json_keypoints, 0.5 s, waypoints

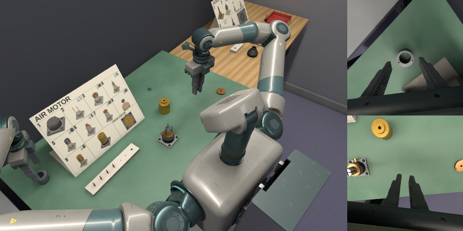R 426 -282 1032, 0 1 -100, -8 -100 -1, 19. L 611 429 939, -1 0 -100, 90 -43 -1, 69. Camera -106 389 1802, 48 -47 -74, -70 -72 1
{"right": {"points": [425.4, -283.6, 1152.1, 427.5, -262.5, 1032.4, 424.2, -301.3, 1031.8]}, "left": {"points": [611.8, 429.3, 1059.0, 651.3, 410.3, 938.8, 570.9, 448.5, 939.2]}}

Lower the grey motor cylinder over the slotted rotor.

{"right": {"points": [441.1, -511.9, 1155.3, 447.8, -493.7, 1035.3, 433.9, -530.1, 1035.3]}, "left": {"points": [611.6, 427.4, 1055.3, 652.4, 409.2, 935.3, 571.6, 446.5, 935.2]}}
